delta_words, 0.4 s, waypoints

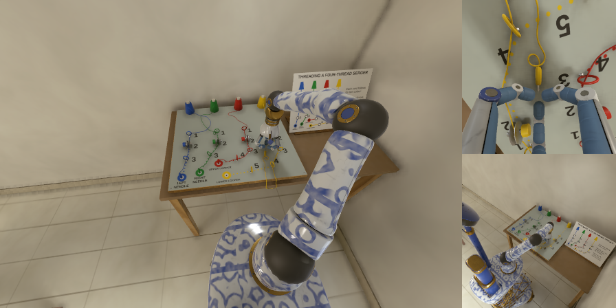R 173 622 543, -2 100 -6, -78 3 63, 13, tips 0 -16 132, 12 6 132, -13 7 132. Base. Head -6 51. Camera 1427, 0 78 62, 100 0 0

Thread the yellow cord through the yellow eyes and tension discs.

R right 1 down 25 away 2 cw 1 close 1t500501501i501501501m500500501 B500500500 E501500
